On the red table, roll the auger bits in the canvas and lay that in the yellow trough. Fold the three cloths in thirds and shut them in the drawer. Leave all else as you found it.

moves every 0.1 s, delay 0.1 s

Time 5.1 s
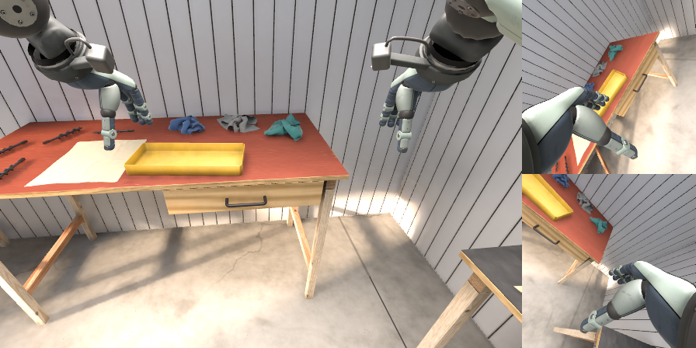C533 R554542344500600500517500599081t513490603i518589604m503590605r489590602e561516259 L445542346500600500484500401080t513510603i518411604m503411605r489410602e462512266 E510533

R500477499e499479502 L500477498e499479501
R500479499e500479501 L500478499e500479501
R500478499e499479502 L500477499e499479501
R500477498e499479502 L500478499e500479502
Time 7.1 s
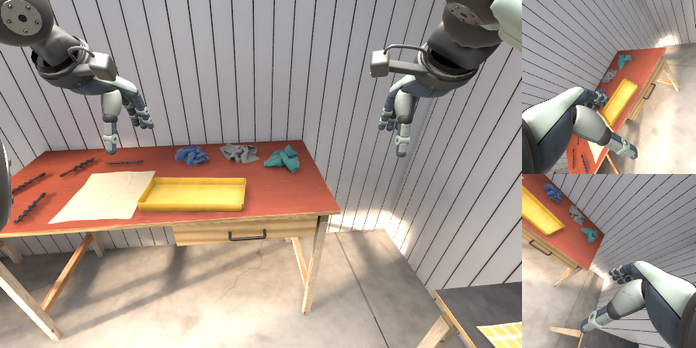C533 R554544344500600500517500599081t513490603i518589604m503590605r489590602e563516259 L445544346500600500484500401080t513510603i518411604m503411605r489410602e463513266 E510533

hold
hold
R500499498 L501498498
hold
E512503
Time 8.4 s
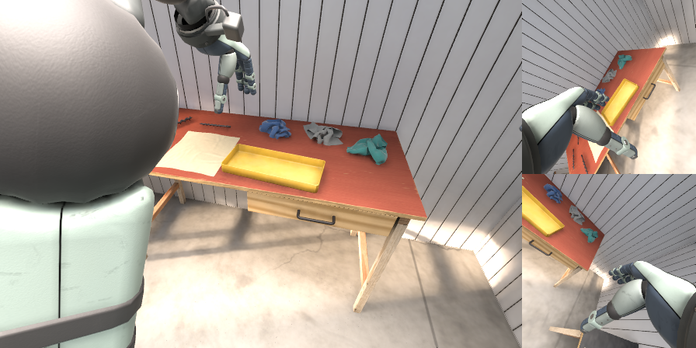C538 R590542319500600500550500587081t513490603i518589604m503590605r489590602e569515236 L489542358500600500451500413080t513510603i518411604m503411605r489410602e478511277 E530538

hold
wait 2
R500497499 L499497499
R500491499e500493502 L499491499e500493502
R499483498e501483501 L500483498e501483501
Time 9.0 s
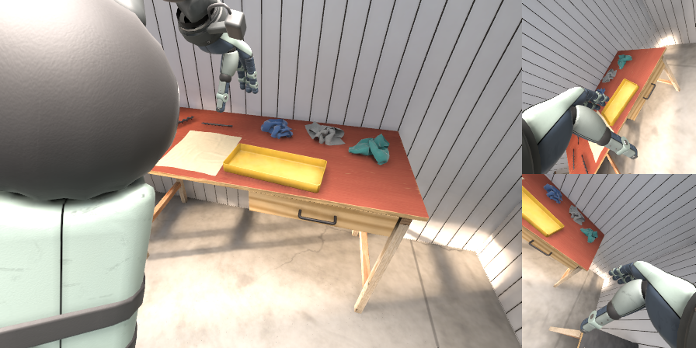C538 R590541319500600500550500587081t513490603i518589604m503590605r489590602e568515236 L489541358500600500451500413080t513510603i518411604m503411605r489410602e478511277 E530538

R499476498e500478501 L500476498e501478501
R500474497e498478503 L500474497e498478502
R500476498e498480503 L499476498e499479503
R500482499e503480501 L500481499e502480502
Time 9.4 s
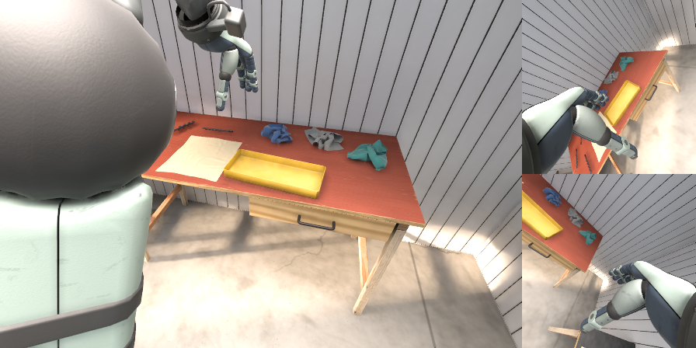C538 R590540319500600500550500587081t513490603i518589604m503590605r489590602e568514236 L489541358500600500451500413080t513510603i518411604m503411605r489410602e478511277 E530538

R500491499e504487500 L500490500e503487501
Re502496501
R500500498 L500500498
hold
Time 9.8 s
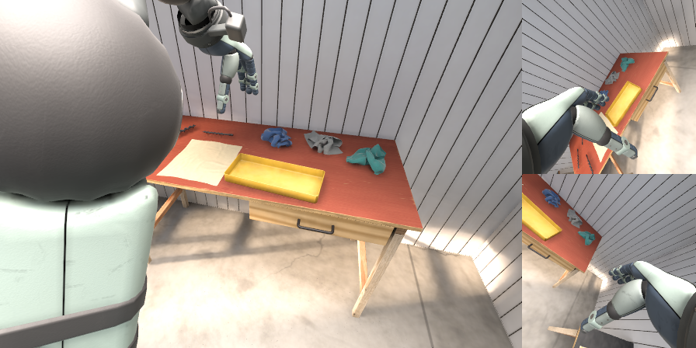C538 R590542319500600500550500587081t513490603i518589604m503590605r489590602e569515236 L489542358500600500451500413080t513510603i518411604m503411605r489410602e478511277 E530538

hold
R501508493500499500500 L498508497500503500500
R504519487500497500500 L497519495500506500500e503500496
R508530480501496500500 L497530493500509500500e502499493
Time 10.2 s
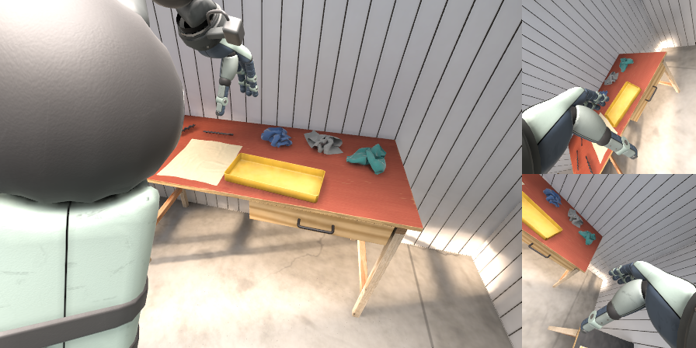C538 R591545317500600499548501588081t513490603i518589604m503590605r489590602e574515231 L488546358500600499447500415080t513510603i518411604m503411605r489410602e480511276 E530538

R509537475501495500500 L497536491501511500500e504500496
R509541472500495500500 L496541491501512500500
R509542473500494500500 L495542492500513500500
R508542474500494500500 L494542493500513500500e500502509
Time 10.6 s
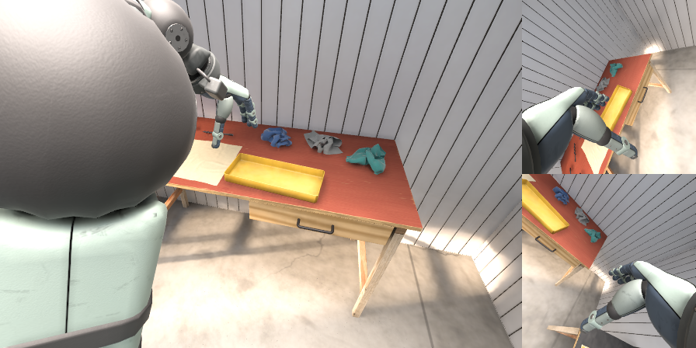C538 R594562307500600500542500591081t513490603i518589604m503590605r489590602e590520219 L486562355501600500434500425080t513510603i518411604m503411605r489410602e481512276 E530538

R507542475500494500500 L493542493500513500500e496501510
R507541474500495500500 L493542492500512500500e497503514
R508541474500495500500 L494542492500512500500
R508541474500494500500 L495541493500513500500
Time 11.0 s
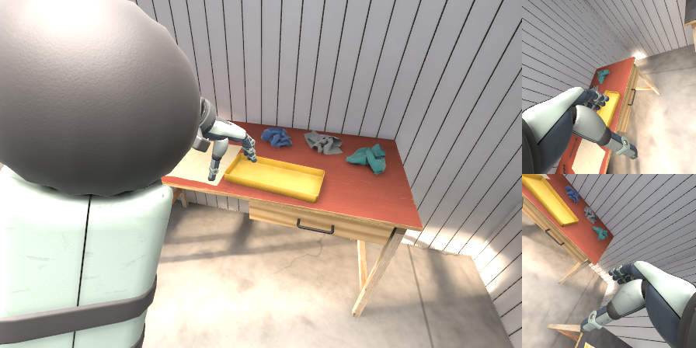C538 R598579297500600501534499594081t513490603i518589604m503590605r489590602e602529208 L484580352501600500422501438080t513510603i518411604m503411605r489410602e480513281 E530538

R509542474499494500500 L495542493500513501500
R509542474499495500500 L494542493500513501500
R508542474500495500500 L494542492500512500500
R508541474500494500500 L493541492500512499500e489509526
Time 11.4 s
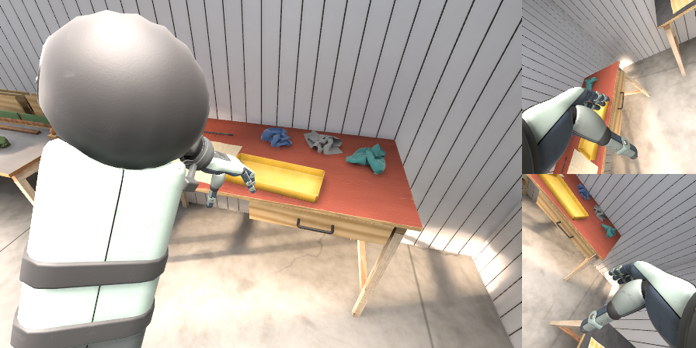C538 R601598286500600500527500596081t513490603i518589604m503590605r489590602e611541198 L482598349500600500412500453080t513510603i518411604m503411605r489410602e478517291 E530538

R508540475500494500500 L494540492501512500500e486510526
R507538476500495500500 L494538493501512500500
R506534478500496500500 L495535494500511500500
R505527483500497500500 L496527496500508500500
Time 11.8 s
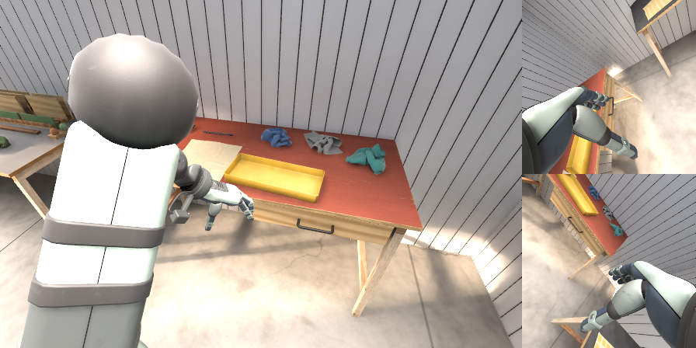C538 R605614277500600501519499598081t513490603i518589604m503590605r489590602e616557188 L481614347500600500405500469080t513510603i518411604m503411605r489410602e474521302 E530538

R503519488500498500500 L497518497500506500500
R501510493 L497509497
L498503498
hold
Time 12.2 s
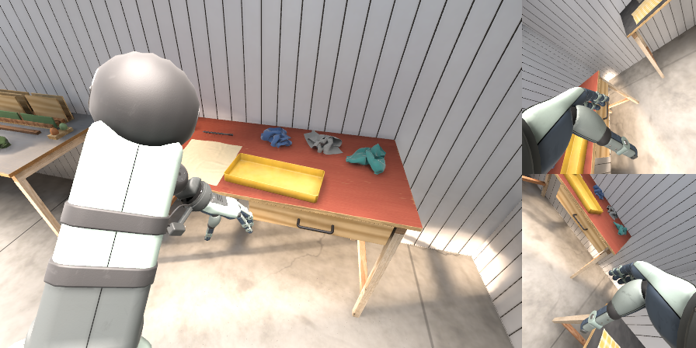C538 R606619274500600501517499598081t513490603i518589604m503590605r489590602e616563184 L480619346500600500403500474080t513510603i518411604m503411605r489410602e473524305 E530538

hold
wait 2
R499498499
L498499499
hold
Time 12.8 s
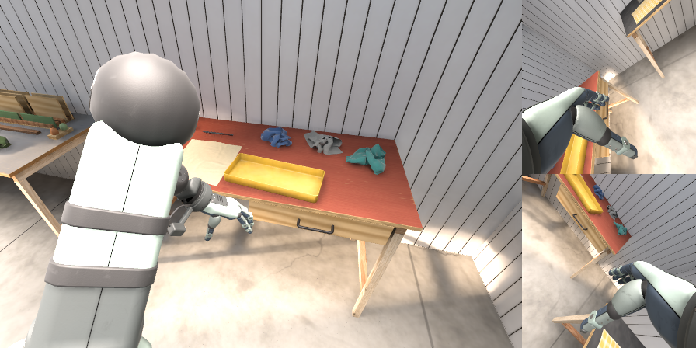C538 R606619274500600501517499598081t513490603i518589604m503590605r489590602e616562184 L480619346500600500404500474080t513510603i518411604m503411605r489410602e473524305 E530538

L498499499
hold
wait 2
L500501499500502500500
L502502498500504499500e495501502
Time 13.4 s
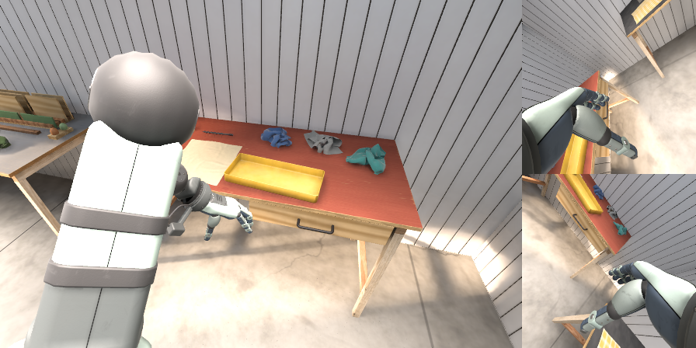C538 R606619274500600501517499598081t513490603i518589604m503590605r489590602e617562184 L480619346500600500403500474080t513510603i518411604m503411605r489410602e473524306 E530538

L505504497501506498500e489500503
L508505496501509497500e484499504
L511506495501511496500e481500506
L514507495501513495500e476502508
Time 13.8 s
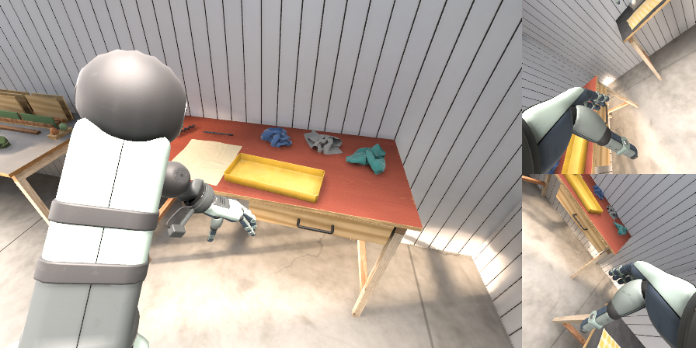C538 R606619274500600501517499598081t513490603i518589604m503590605r489590602e616562185 L483621345503600501401503484080t513510603i518411604m503411605r489410602e467524307 E530538

L517509495502513494500e472504509
L519511494502512494500e469507510
L520513494501510495500e468510511
L520516495500508496500e466514513
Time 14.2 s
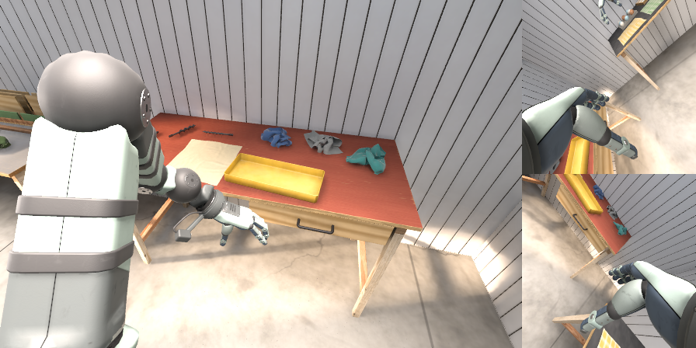C538 R606619274500600501517499598081t513490603i518589604m503590605r489590602e617562184 L491625343511599502401511502080t513510603i518411604m503411605r489410602e454526311 E530538

L519518495499505497500e465518514
L518518495498502499500e464522514
L516516496497499500500e463525512
L512512497498498501500e464527510
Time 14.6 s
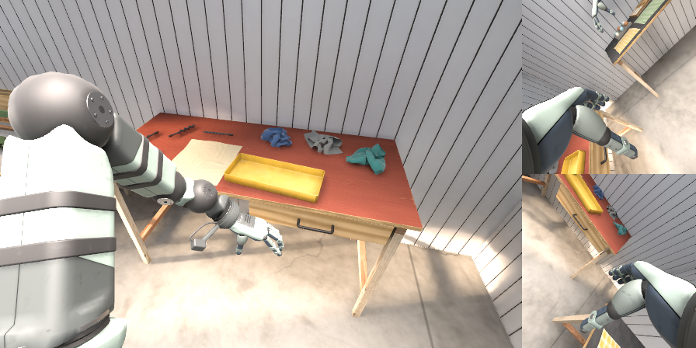C538 R606619274500600501517499598081t513490603i518589604m503590605r489590602e617562184 L499632341514599499401514508080t513510603i518411604m503411605r489410602e439535316 E530538

L509508499499497502500e464529508
L506502501499496502500e465529505
L501497504499495502500e466530502
L495493506500495502500e467530499
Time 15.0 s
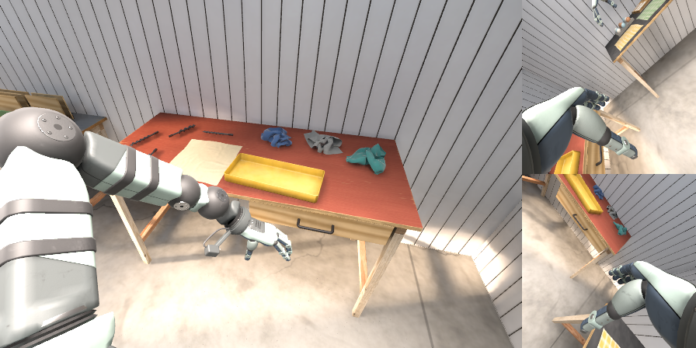C538 R606619274500600501517499598081t513490603i518589604m503590605r489590602e617562184 L503635341512599497401513503080t513510603i518411604m503411605r489410602e424547318 E530538

L489490508501494503500e468530496
L483488510502493503500e470529493
L478487510502493503500e473528491
L473487509501493503500e475526489
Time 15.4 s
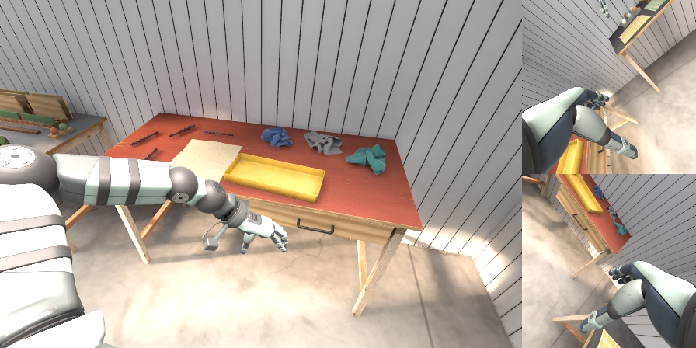C538 R606619274500600501517499598081t513490603i518589604m503590605r489590602e617562184 L498631345509600499401509494080t513510603i518411604m503411605r489410602e411559315 E530538

L470488508500492504500e479524489
L469489507500492504500e481520488
L469491506500492504500e485519489
L471492504500493503500e486517489
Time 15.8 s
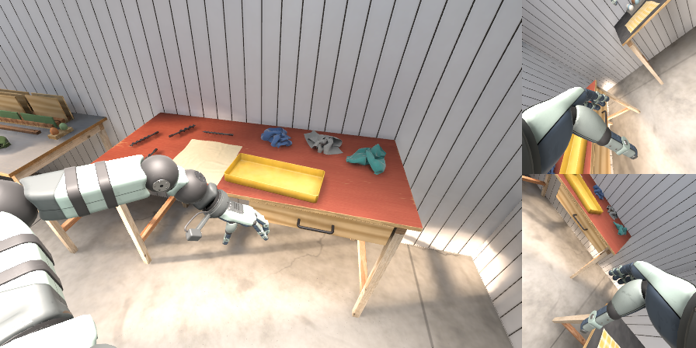C538 R606619274500600501517499598081t513490603i518589604m503590605r489590602e617562184 L486627349505600500402505483080t513510603i518411604m503411605r489410602e402569309 E530538

L473494501500494503500e490514490
L478495500500496503500
L483496499500497502500
L489497499500498501500
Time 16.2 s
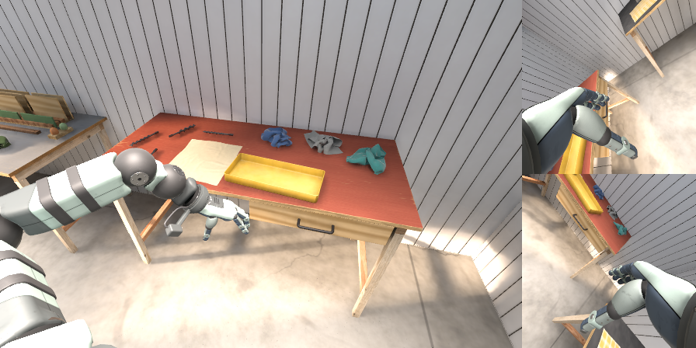C538 R606619274500600501517499598081t513490603i518589604m503590605r489590602e617562185 L476624350501600500403501475080t513510603i518411604m503411605r489410602e398574305 E530538

L495499499500499501500
hold
L500499499
hold
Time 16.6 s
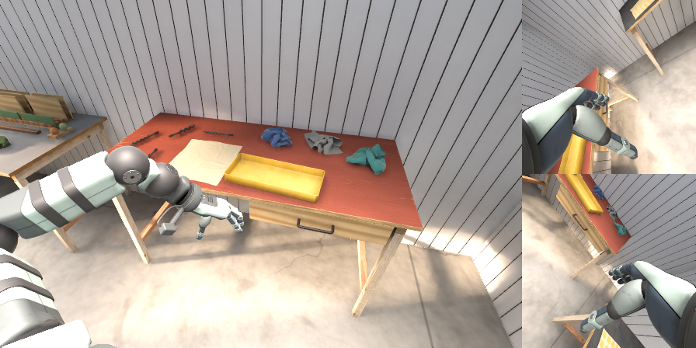C538 R606619274500600501517499598081t513490603i518589604m503590605r489590602e617562185 L474624350500600500403500474080t513510603i518411604m503411605r489410602e398574305 E530538

hold
hold
hold
L500499498
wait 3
B501501500
B503505501
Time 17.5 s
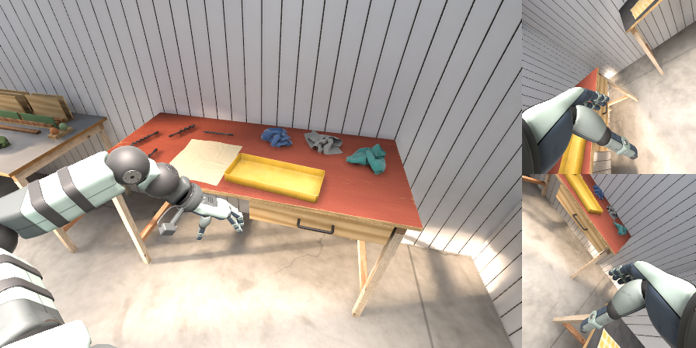C538 R606619274500600501517499598081t513490603i518589604m503590605r489590602e617562185 L474624350500600500403500474080t513510603i518411604m503411605r489410602e398574305 E530538

B506510502
B509515503
B512519504
B516524505
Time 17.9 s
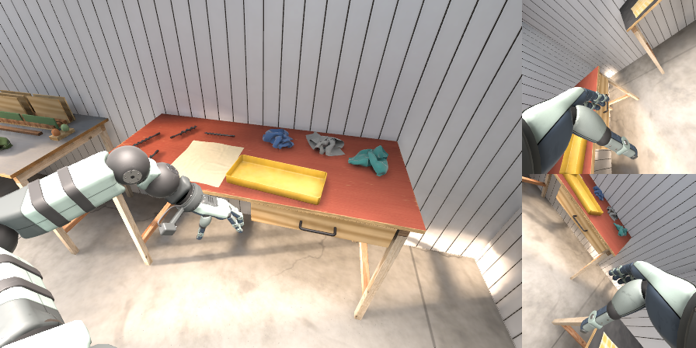C538 R606619275499600501517499598081t513490603i518589604m503590605r489590602e616562187 L474624350500600500403500474080t513510603i518411604m503411605r489410602e396574307 E530538

B519529506
B521533507
B523537508
B526541508
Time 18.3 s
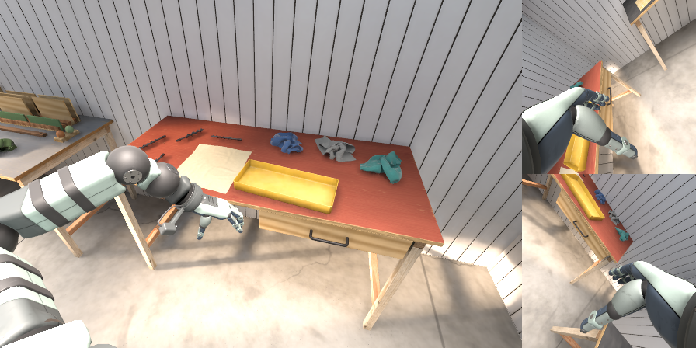C538 R606619274500600501517499598081t513490603i518589604m503590605r489590602e616562187 L474624350500600500403500474080t513510603i518411604m503411605r489410602e396574307 E530538

B529546509
B531548510
B532551511
B534555511
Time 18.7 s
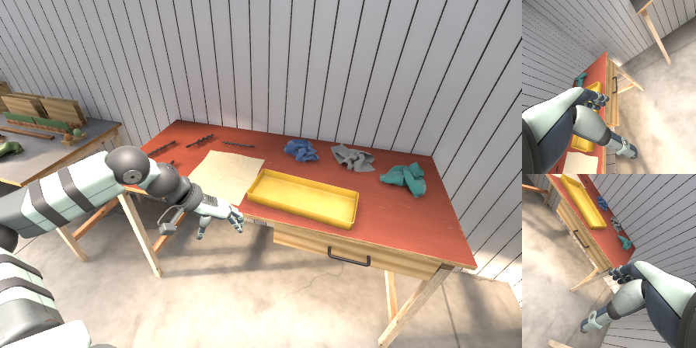C538 R606619274500600501517499598081t513490603i518589604m503590605r489590602e615562188 L474624350500600500403500474080t513510603i518411604m503411605r489410602e396574308 E530538

B536558511
B538560512
B539562513
B539562513
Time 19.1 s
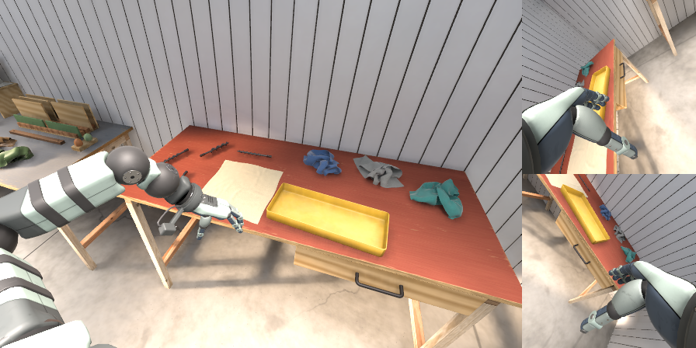C538 R606619274500600501517499598081t513490603i518589604m503590605r489590602e615562189 L474624350500600500403500474080t513510603i518411604m503411605r489410602e395574308 E530538

B540564513
B541565513
B542566514
B542566514
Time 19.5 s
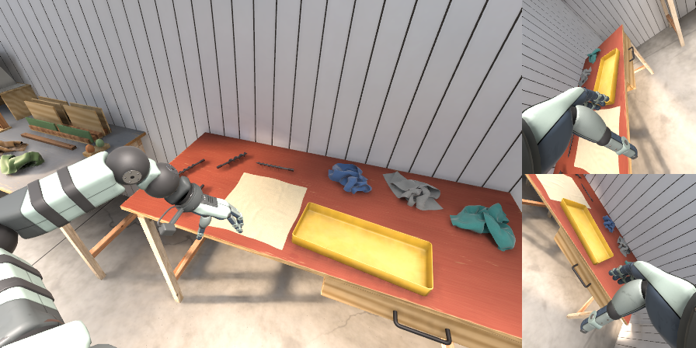C538 R606619274500600501517499598081t513490603i518589604m503590605r489590602e615562189 L474624350500600500403500474080t513510603i518411604m503411605r489410602e395574308 E530538

B541567514
B540565513
B540564513
B539562512
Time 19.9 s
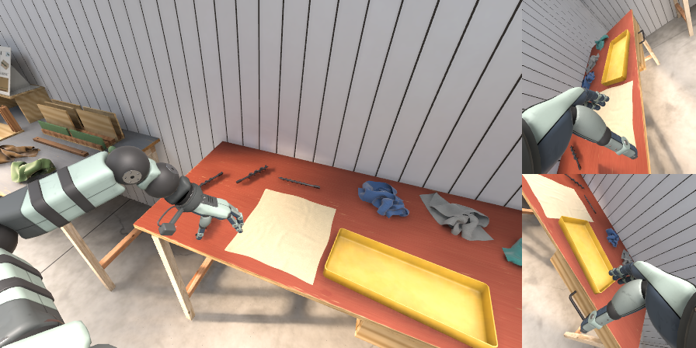C538 R606619274500600500517500598081t513490603i518589604m503590605r489590602e615562188 L474624349500600500403500474080t513510603i518411604m503411605r489410602e396574307 E530538

B538561512
B537559512
B536557512
B534554511
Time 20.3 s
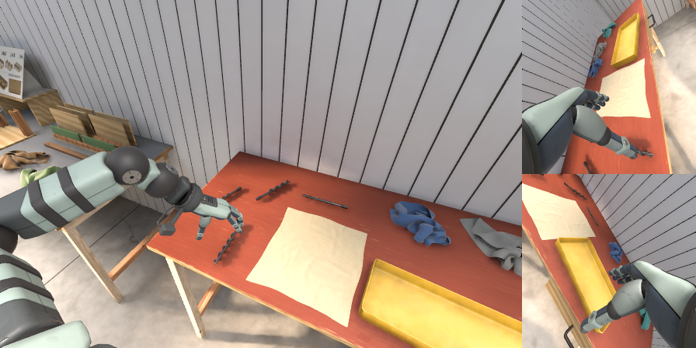C538 R606618274500600501517499598081t513490603i518589604m503590605r489590602e615562188 L474624350500600500403500474080t513510603i518411604m503411605r489410602e396574307 E530538

B532551510
B530546509
B528543509
R501500497500499500500 B525540509
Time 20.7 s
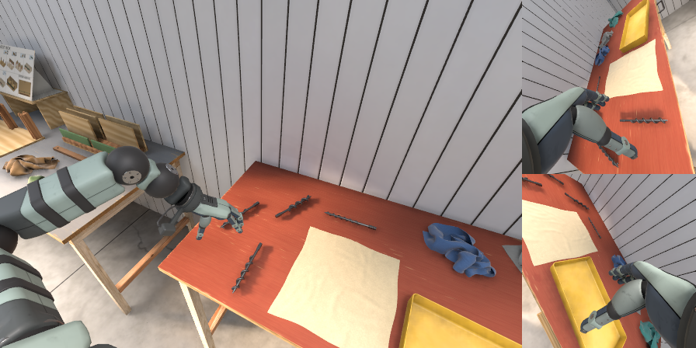C538 R606618274500600500517500598081t513490603i518589604m503590605r489590602e616562186 L474624349500600500403500474080t513510603i518411604m503411605r489410602e397574306 E530538

R501500498 B522536508
B520531506
B517527505
B514522504
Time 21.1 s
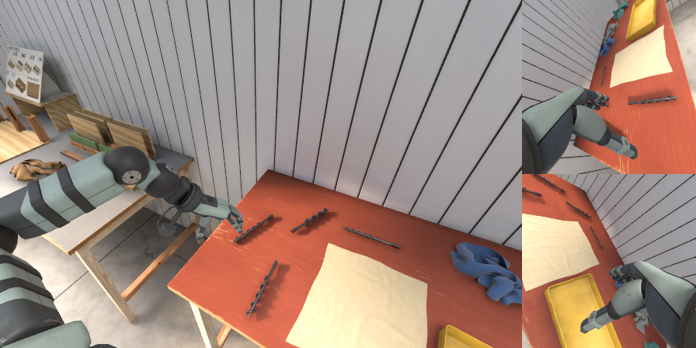C538 R606618274500600500516500599081t513490603i518589604m503590605r489590602e617562185 L474624349500600500403500474080t513510603i518411604m503411605r489410602e397574305 E530538

B511517504
B508512503
B505508502
hold
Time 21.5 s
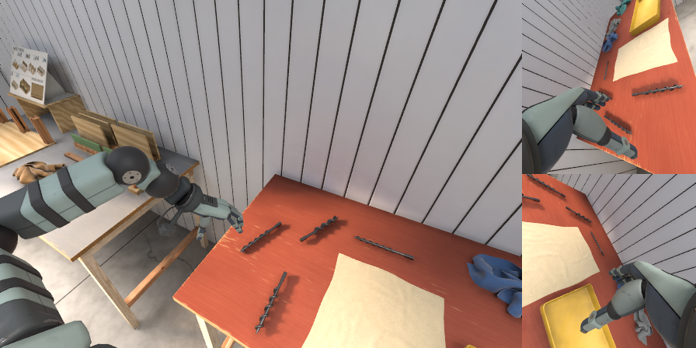C538 R606618274500600500516500599081t513490603i518589604m503590605r489590602e617562184 L474624349500600500403500474080t513510603i518411604m503411605r489410602e398574304 E530538

hold
hold
E497503
E479517
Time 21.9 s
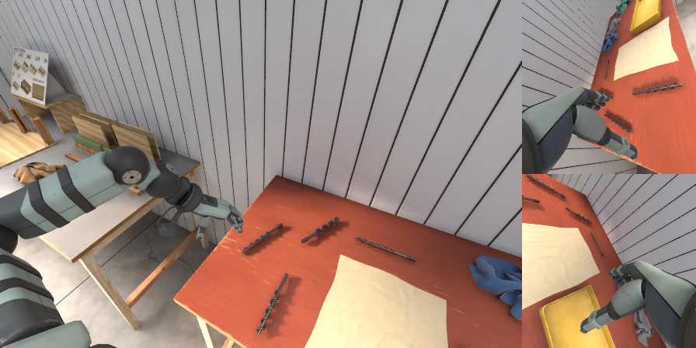C538 R606619274500600500516500599081t513490603i518589604m503590605r489590602e617562185 L474624350500600500403500474080t513510603i518411604m503411605r489410602e397574305 E530538

E449541
E418566
E399581
E402578
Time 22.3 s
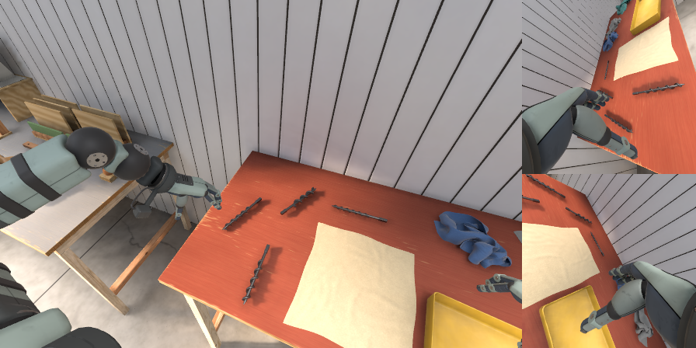C548 R594615297500600500496500600081t513490603i518589604m503590605r489590602e624559212 L449620343500600500411500454080t513510603i518411604m503411605r489410602e384571283 E518548

E428558
hold
hold
hold
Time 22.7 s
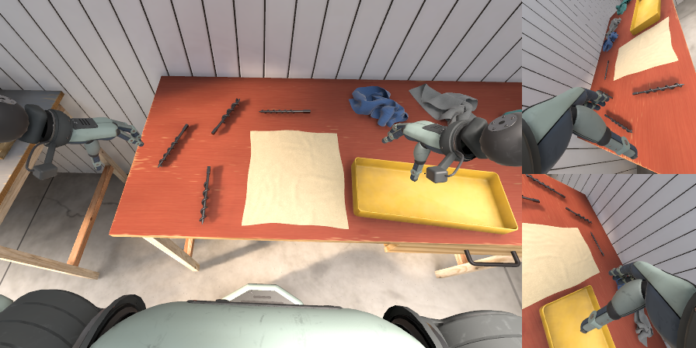C562 R571611325500600500467500594081t513490603i518589604m503590605r489590602e624554252 L419616327500600500428500430080t513510603i518411604m503411605r489410602e374566251 E501561

hold
hold
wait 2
B504497500
B515490501
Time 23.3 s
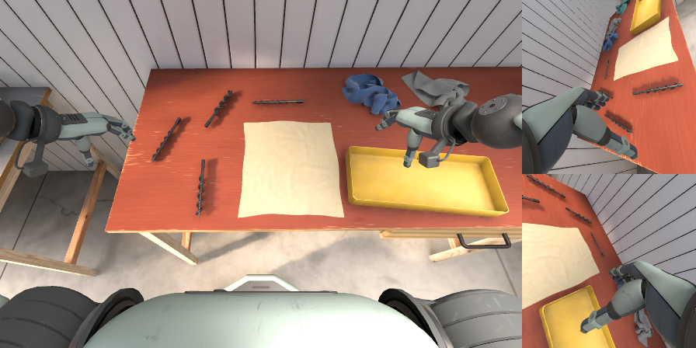C562 R570611326500600500466500594081t513490603i518589604m503590605r489590602e624554254 L418616326500600500429500430080t513510603i518411604m503411605r489410602e374566250 E500562

B528481501
B538473502
B543469501
B541470501
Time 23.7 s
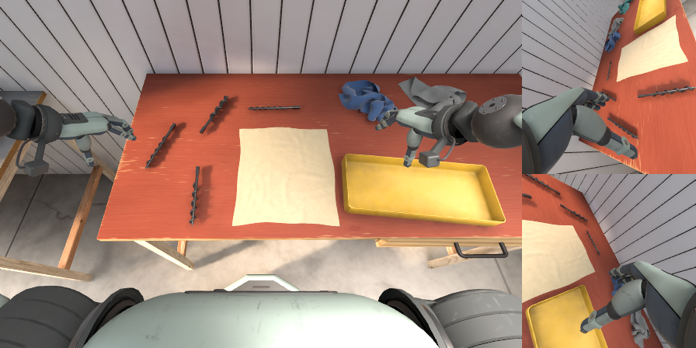C562 R571610326500600500466500594081t513490603i518589604m503590605r489590602e627555257 L418616327500600500429500430080t513510603i518411604m503411605r489410602e377566254 E500562

B533476501
B521485501
hold
hold
